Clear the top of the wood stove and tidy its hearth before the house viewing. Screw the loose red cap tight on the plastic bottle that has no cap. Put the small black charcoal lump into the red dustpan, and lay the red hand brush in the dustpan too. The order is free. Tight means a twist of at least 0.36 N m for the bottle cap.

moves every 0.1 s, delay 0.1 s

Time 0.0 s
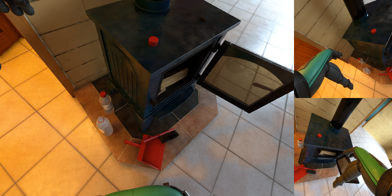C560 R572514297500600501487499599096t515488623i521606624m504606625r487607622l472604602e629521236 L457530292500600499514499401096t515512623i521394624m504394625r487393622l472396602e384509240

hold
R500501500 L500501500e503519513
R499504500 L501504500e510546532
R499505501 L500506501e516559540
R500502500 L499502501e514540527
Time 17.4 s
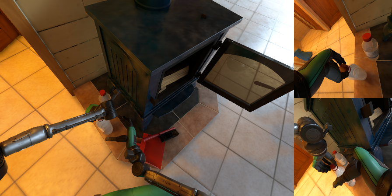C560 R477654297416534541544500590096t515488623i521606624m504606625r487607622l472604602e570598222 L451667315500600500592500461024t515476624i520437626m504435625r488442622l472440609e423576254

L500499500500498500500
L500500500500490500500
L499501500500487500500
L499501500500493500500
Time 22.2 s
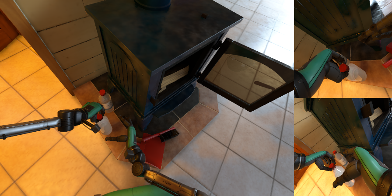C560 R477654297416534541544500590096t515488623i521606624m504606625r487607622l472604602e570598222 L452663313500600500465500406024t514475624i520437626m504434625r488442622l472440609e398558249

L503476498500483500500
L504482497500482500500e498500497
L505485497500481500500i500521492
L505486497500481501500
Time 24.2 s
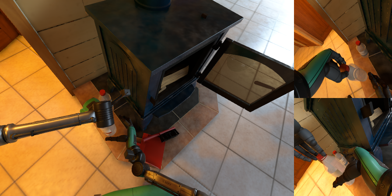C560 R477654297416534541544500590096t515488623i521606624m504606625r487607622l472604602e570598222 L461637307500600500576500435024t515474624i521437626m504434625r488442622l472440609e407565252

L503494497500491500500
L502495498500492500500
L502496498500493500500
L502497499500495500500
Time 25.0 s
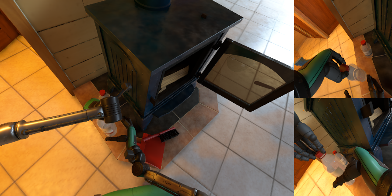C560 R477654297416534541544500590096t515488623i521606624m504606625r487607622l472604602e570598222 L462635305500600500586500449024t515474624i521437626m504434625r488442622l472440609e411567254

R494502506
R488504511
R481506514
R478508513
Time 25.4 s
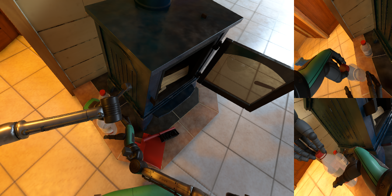C560 R474655299416534541544501590096t515488623i521606624m504606625r487607622l472604602e568598224 L462635305500600500586500449024t515474624i521437626m504434625r488442622l472440609e411567254

R478508512
R481507509
R485506506
R488504505
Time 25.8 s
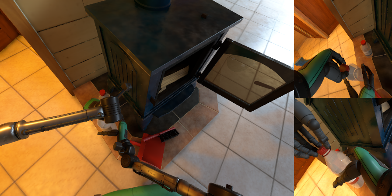C560 R466659304415534541544500590096t515488623i521606624m504606625r487607622l472604602e557598229 L462635305500600500586500449024t515474624i521437626m504434625r488442622l472440609e411567254

R493502503
hold
hold
hold
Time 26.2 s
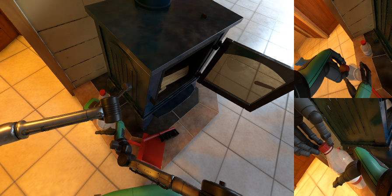C560 R463660305416534541544500590096t515488623i521606624m504606625r487607622l472604602e553598231 L462635305500600500586500449024t515474624i521437626m504434625r488442622l472440609e411567254

Rt500505501i500495501m500495500r500495500l500497502
R500500500
Rt500504501i500495501m500495500r500495500l500497502
Rt500506500i500494500m500495500r500495500l500496502
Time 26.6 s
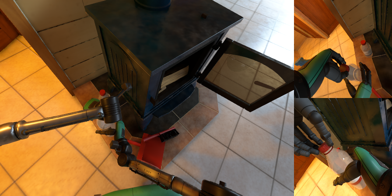C560 R463660305416534541544501590094t515492624i521601625m504602625r488602622l472602604e553598231 L462635305500600500586500449024t515474624i521437626m504434625r488442622l472440609e411567254

Rt500506500m500495500r500495500
Rt500505500i500496500m500495500r500495500l500497501
Rt500505500i500495500m500495500r500495500l500499501
Rt500506500i500495500m500495500r500495500
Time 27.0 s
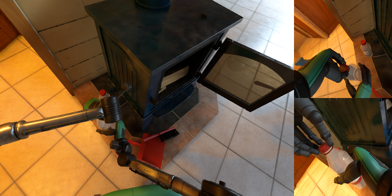C560 R463660305416534541544500590082t515499624i521595625m504596625r488596622l472597606e553598231 L462635305500600500586500449024t515474624i521437626m504434625r488442622l472440609e411567254

Rt500506500i500496500m500495500r500495500l500496502 L500499500
Rt500505500i500495500m500495500r500495500l500499500 Lm501515493
Rt500505500i500495500m500495500r500495500l500498501
Rt500505500i500495500m500495500r500495500l501497501
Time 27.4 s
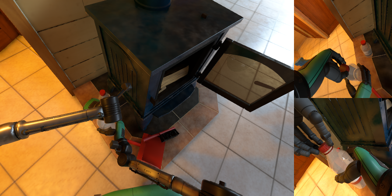C560 R463660305416534541544500590069t515505624i521588625m504590625r488590622l472595607e553598231 L462635305500600500586500449024t515475624i521437626m504434625r488442622l472440609e411567254

Rt499500500i501500500m500495500r500495500l501491503
Rt500502500i500499500m499500500r499500500l500497501
Rt500517500i500493500m500497500r500499500l500496501
Rt501533496i499485499m500494499r500497500l500495500
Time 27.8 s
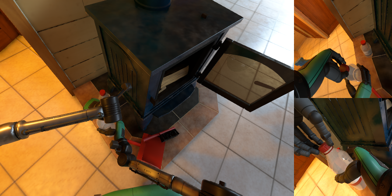C560 R463660305416534541544501590067t515505624i521587625m504587625r487588622l472590609e553598231 L462635305500600500586500449024t515475624i521437626m504434625r488442622l472440609e411567254

Rt502541492i499479498m501489499r501495500
Rm500488498r501494500
Rt503539491i499477497m500486498r501493500l500496501
L500499499500509500500
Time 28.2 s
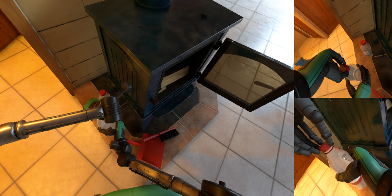C560 R463660305416534541544500590062t515510624i521586625m504588625r488588622l472586609e553598231 L462635305500600500586500449024t516475624i521437626m504435625r488442622l472440609e411567254

Rr500493500 L501499499500525500500
Rt502539491m501487498l500498500 L501499498500537500500e474482492
L501499498501542500500
L501499497501544500500t500465486
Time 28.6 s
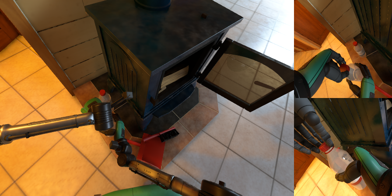C560 R463660305416534541544500590062t516509624i521585625m504587625r487588622l472585609e553598231 L463635305500600499563499422024t517475624i521437626m504435625r488442622l472440609e405564252

Rt501539491l501497501 L501499497501544500500e472477485
L501498497500544500500
L500498497500544500500
Rl501499500 L500499496501544500500e480477488
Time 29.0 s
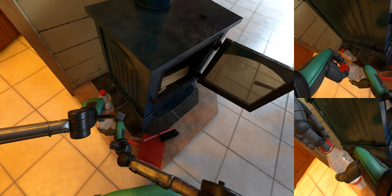C560 R463660305416534542544500590062t516509624i521585625m504587625r487588622l472585609e553598232 L463636305500600499508499400024t516475624i521437626m504435625r488442622l472440609e394555247

L500499496501543499500e484475494
L499499496500540499500e490475500
L499499497500534500500e495476505
L499499498500530500500
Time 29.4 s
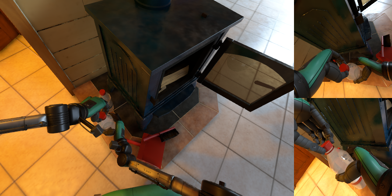C560 R463660305416534542544500590062t515509624i521584625m504587625r487588622l473586609e553598231 L463635304500600499452499412024t515474624i521437626m504434625r488442622l472440609e388546245

L499499497500528500500
L498499499500522499500
hold
L499499500500504500500
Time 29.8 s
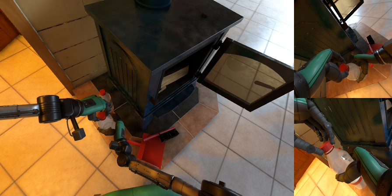C560 R463660305416534542544500590062t515509624i521584625m504587625r487588622l473586609e553598231 L463635303500600500426500433024t515474624i521437626m504434625r488442622l472440609e390536250

Ri500479497l500498501
hold
Lt501474492i500516495m501511496
Rt503540491l500499500 L499499499t500491498i500506499m500504499
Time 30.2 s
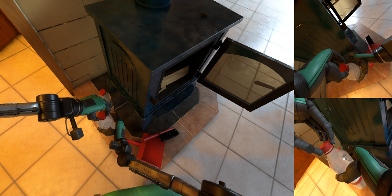C560 R463660305416534542544500590062t515509624i522584625m504587625r487588622l473586610e553598231 L463635303500600500425500434024t515474624i521437626m504434625r488442622l472440609e390534251

L499499499500499501500t500501500i500499500m500499500l500499500
Lt500501500i499499500r500498500l500498500
L500500499499498500500t500502499i499499499m500499499r500497500l500497500
L501500500499485500500i499499499m500499499r500496500l500497500
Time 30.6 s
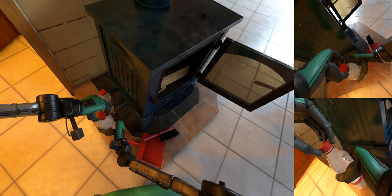C560 R463660305416534542544500590061t515509624i522584625m504587625r487588622l472586609e553598231 L463635303500600500426500433028t515476624i521434626m504431626r488441622l472439609e390534251

L501500501499470500500t500505500i500494499m500495499r500493500l500493500
L499499502500459500500t500507501i500488500m500489500r500485500l501487500
L499498504501456500500i500487500m500489500l500488500e505532489
L500499504501454501500t500503500i500495500m500495500r500490500l500490500e512526500
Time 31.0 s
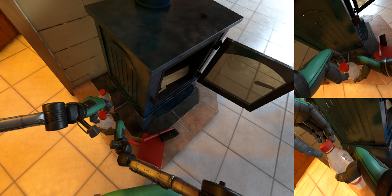C560 R464660305416534541544500590061t515509624i522585625m504587625r487588622l472586609e553598231 L463635304500600498459499409042t515482624i521425626m504423625r488430622l473428609e388546244

L501499503501454501500m500502500e518525508
L500499502500455500500i500503500
L500500502500455500500t500499500e524525515
L499499503500455501500
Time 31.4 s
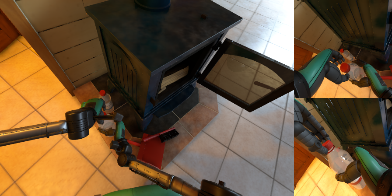C560 R463660305416534541544500590061t516509624i522585625m504587625r487588622l472586609e553598232 L463636305501600499520499402045t515483624i521423625m504423625r488423622l472422609e394557245

L499499502500454501500
L499499502500454501500e533522514
L499500501500456501500
L500500501500469501500
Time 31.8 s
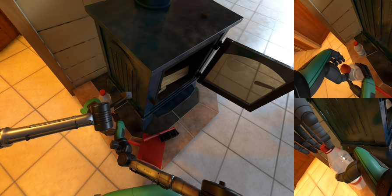C560 R463660305416534541544500590061t516509624i522585625m504587625r487588622l472586609e553598231 L462635305500600500574500433044t515483624i521424625m504423625r488423622l472421609e405566251

hold
L500499500500497500500
hold
hold
